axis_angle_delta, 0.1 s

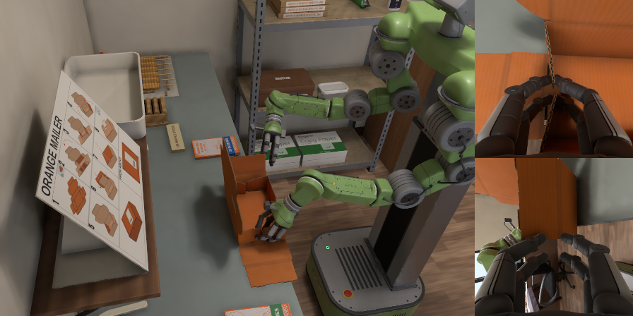R 499 -116 881, 32 84 -45, 0 -47 -88, 21, tips 18 -19 146, 18 19 147, -18 18 147, -18 -18 147. L 584 165 807, 57 1 -82, 4 -100 1, 0, tips 19 4 146, 18 -10 146, -18 -7 146, -18 7 146. Base. Camera 855 990 1889, -16 -74 -66, -98 19 3

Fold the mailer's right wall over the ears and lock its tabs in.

right position: 0.1 3.0 0.2; rotation: -0.01 0.34 0.94 1.6; gripper: 2.3; thumb: 0.0 -0.1 0.0; index: 0.0 0.0 0.0; middle: 0.0 0.1 0.0; ring: 0.0 -0.1 0.0
left position: -0.2 0.0 -1.0; rotation: 0.49 -0.87 -0.12 0.2; thumb: -0.1 -1.2 -0.6; index: 0.0 1.9 -1.0; middle: 0.0 2.0 -0.9; ring: 0.0 -2.0 -0.9
base: 0.0 0.0 0.0
